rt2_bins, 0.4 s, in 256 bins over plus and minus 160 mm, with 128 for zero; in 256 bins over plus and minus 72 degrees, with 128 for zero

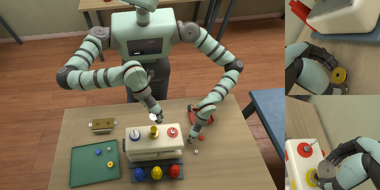R 529 4 310, -1 -1 -100, 84 55 -1, 32, tips 13 17 104, 20 61 106, 6 62 105. L 534 208 19, 0 0 -100, -86 50 0, 36, tips 13 -15 104, 20 -64 105, 5 -64 105. Base. Camera 817 -31 903, -55 -1 -83, 7 100 -6

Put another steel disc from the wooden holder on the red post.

0 153 182 132 128 128 123 199 128 128 128 128 128 128 128 128 128 128 128 128 128 128 128 139 128 128 128 128 128 128 128 128 128 128 128 128
